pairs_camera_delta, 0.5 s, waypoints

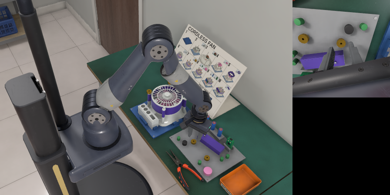R 214 172 1339, -1 69 72, -80 -43 41, 34. Base. Camera 1128, 1 -70 -72

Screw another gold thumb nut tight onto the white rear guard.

position x=+0 y=+24 z=+24 rotation rx=+0.3 ry=-0.7 rz=-1.3 | base forward=+0 left=+0 turn_left=+0.0
